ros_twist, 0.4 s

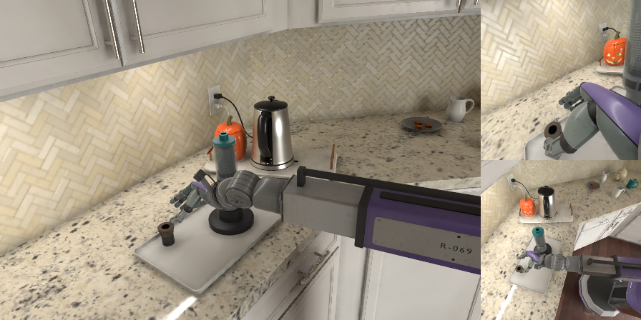R 761 393 1017, 38 71 -59, 88 -47 0, 69, tips 15 5 122, 21 89 123, 4 90 123, -12 89 119, -28 92 103. Camera 11 668 1535, 75 -49 -45, -57 -82 -6

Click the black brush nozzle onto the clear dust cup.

twist: {linear: {x: 0.020, y: 0.044, z: -0.109}, angular: {x: -0.01, y: 0.01, z: -0.20}}
gripper: {position: 0.060}
thumb: {thumb_x: 0.002, thumb_y: 0.014, thumb_z: -0.001}
index: {index_x: -0.001, index_y: -0.007, index_z: 0.000}
middle: {middle_x: 0.000, middle_y: -0.007, middle_z: -0.001}
ring: {ring_x: 0.000, ring_y: -0.003, ring_z: 0.000}
little: {little_x: 0.000, little_y: -0.007, little_z: 0.001}
